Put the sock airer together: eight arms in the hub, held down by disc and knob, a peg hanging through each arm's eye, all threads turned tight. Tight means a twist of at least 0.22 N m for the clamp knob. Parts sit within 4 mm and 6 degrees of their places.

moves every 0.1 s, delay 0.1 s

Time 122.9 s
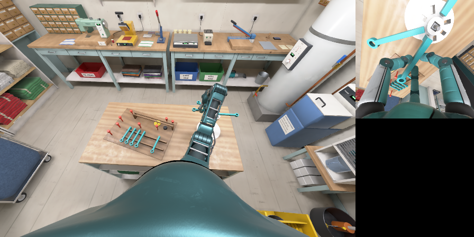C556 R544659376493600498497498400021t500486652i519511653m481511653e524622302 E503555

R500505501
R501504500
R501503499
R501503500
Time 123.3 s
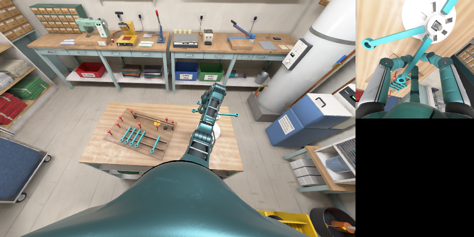C556 R544661376493600496497496400021t500486652i519511653m481511653e524622302 E503555

R501503500
R501502500
hold
hold
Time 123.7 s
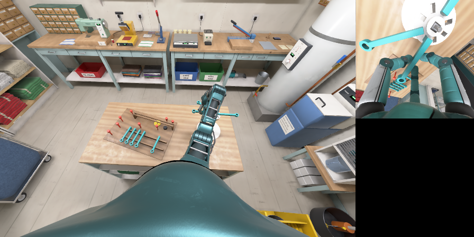C556 R545662376493600496497496400021t500486652i518511653m481511653e524622302 E503555

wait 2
R499503500500500499500
R499506500501500498500
R499509500501500498500
R499509500500500498500
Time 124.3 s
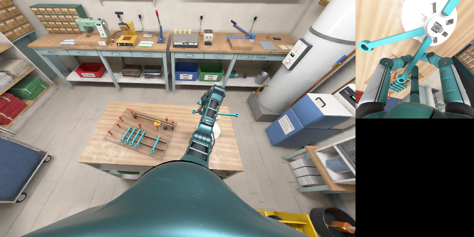C556 R544663376495600497497496400021t500486652i518511653m481511653e523623301 E503555

R499507501
R499505501500501499500
hold
hold
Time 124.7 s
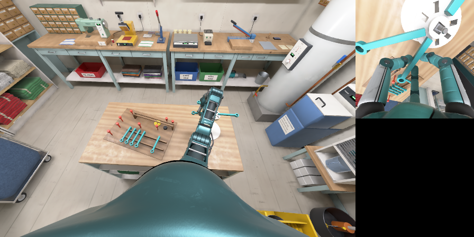C556 R544666376497600496496496400021t500486652i518511653m481511653e522624301 E503555

hold
R500500500500499500500t500500501i501500500m500500499
Rt500500501m500500499
Rt500500499m499500500
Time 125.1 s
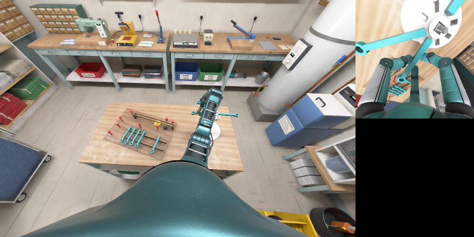C556 R544666376497600496496496400022t500486652i519511653m481511653e522624301 E503555

Rt500500499i501501500
Rt500499499i502501500m498501501
Rt500498499i503502500m497502500
R500497500t500496500i504502500m496502500
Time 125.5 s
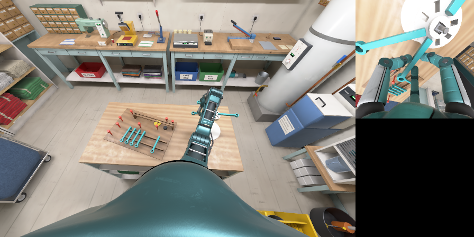C556 R544666376497600496497496400025t500484652i520512653m480512653e522624301 E503555

R499493499t500497500m498501500
R496487497t500495500i500500499m501500500
R490483493500498500500i498499500m502499500
R474488483500492500500t500497500
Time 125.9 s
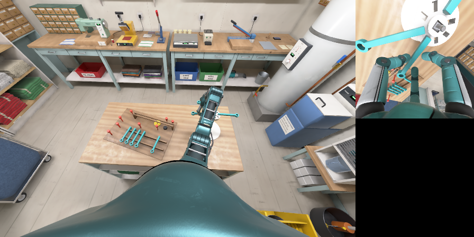C556 R543662375497600497497497400032t500479652i523513652m478513653e521624300 E503555

R456497474500485500500i498499500
R445506471501478500500
R440511472501474501500
R439516475501471501500m501500500
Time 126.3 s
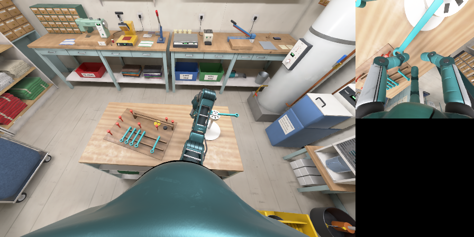C556 R524662365498600498522498402031t500477652i521512653m479512653e512634291 E503555

R439519478500469501500
R438522481500467501500
R439523484501467501500
R438524486501468500500
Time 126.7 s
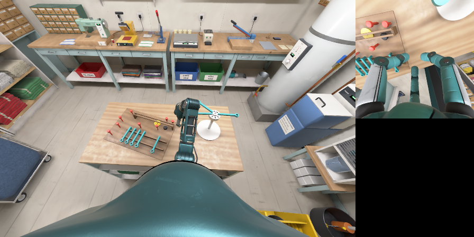C556 R502668357499600498558499418030t500477652i521512652m480512653e505639284 E503555

R438524488501470500500
R439525490501473501500
R439526492501476501500
R441526495500483501500
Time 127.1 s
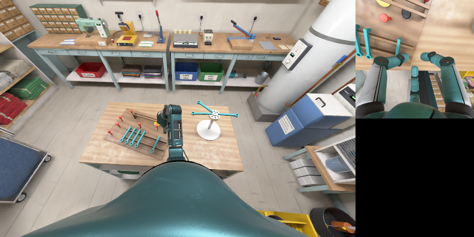C556 R472680351500600500589500455030t500477652i521512652m480512653e494641280 E503555

R442526497500490501500
R442526500
R441528502
R443529504
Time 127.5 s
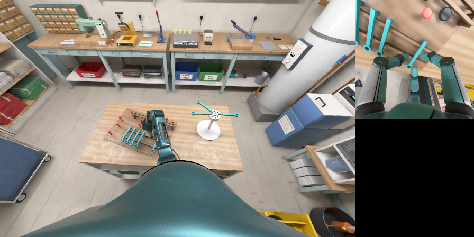C556 R447692350500600499595500468030t500477652i521512652m480512653e484638283 E503555

R450528506
R464524506
R480520505
R493513503
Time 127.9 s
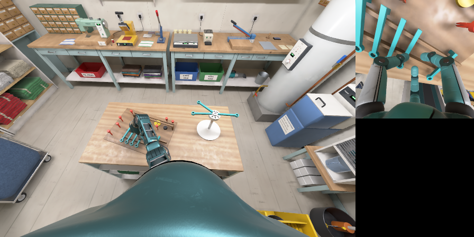C556 R429703351500600499595500468030t500477652i521512652m480512653e475632289 E503555

R499507501
R501503500
hold
hold
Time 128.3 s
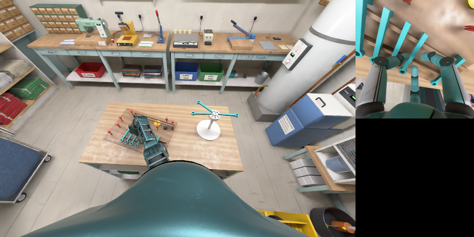C556 R427706352499600500594500467030t500477652i521512652m480512653e474631290 E503555

hold
R500500500
hold
hold
R500505500
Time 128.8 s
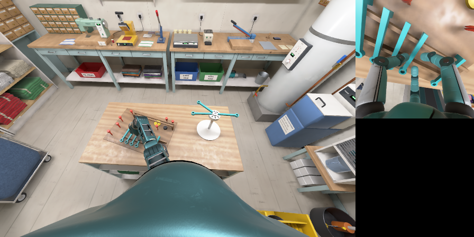C556 R427706352499600500594501467030t500477652i521512652m480512653e475631290 E503555

R499511501501500499500
R499515501
R500516501
R501513500
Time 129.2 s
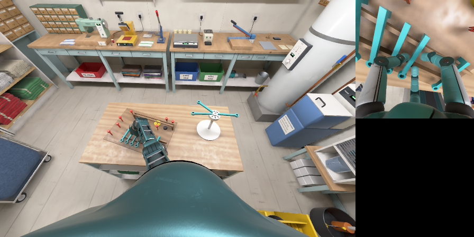C556 R427711352500600501594500467030t500477652i521512652m480512653e473630291 E503555

R500507500
R500502500
R500501500
hold
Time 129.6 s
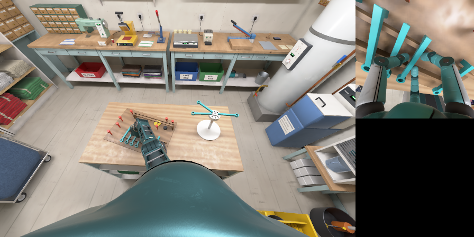C556 R427714352500600501594500467030t500477652i521512652m480512653e472628293 E503555

hold
Rt500509500i498499500m501499500
hold
hold
Rt500503500
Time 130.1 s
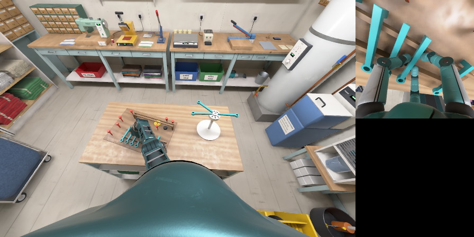C556 R427714352500600501594500467024t500483652i519511652m480511653e472628294 E503555

Rt500504500m501499500
Rt500505500i499499500m502499499
Rt500505499i498499500m503498499
Rt500505498
Rt500505497i497498499m504498498
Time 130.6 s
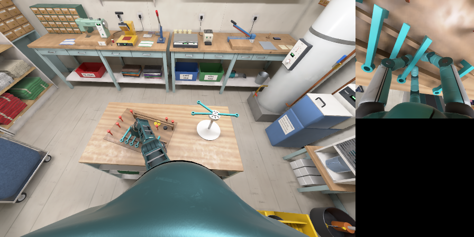C556 R427714352500600501594500467022t500486654i519511653m481511653e472628294 E503555

Rt500505496i497498498
hold
hold
R500496500
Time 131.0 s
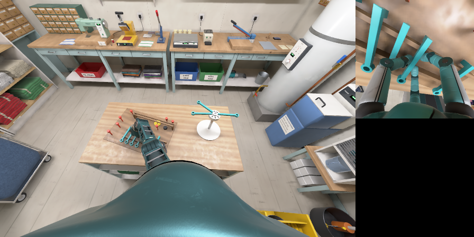C556 R427714352500600501594500467022t500486652i519511652m481511652e472628293 E503555

R500492500
R502485500
R507477501
R523470502
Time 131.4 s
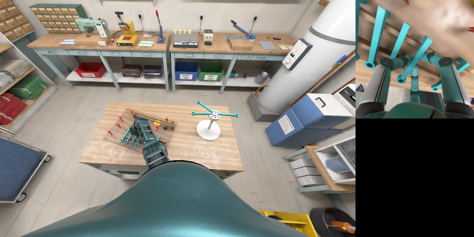C556 R429708352500600501594500467022t500486652i519511652m481511652e475631290 E503555

R539466503
R552465503499502500500
R558464504499504500500
R560465504498506501500
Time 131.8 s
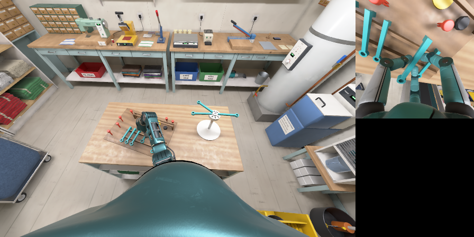C556 R448693354499600501593501464022t500486652i519511652m481511652e486638284 E503555

R561466505498508501500
R561467505498510500500
R561467505498511500500
R562468505498512500500
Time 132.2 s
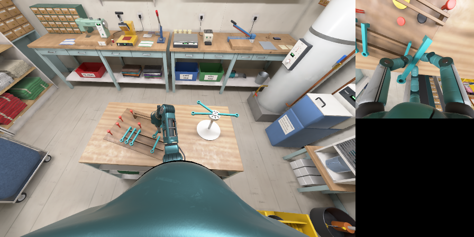C556 R474678356498600499588502452022t500486652i519511652m481511652e496639284 E503555

R563469505498512500500
R563470505498512501500
R564470506498512501500
R564473506497511500500
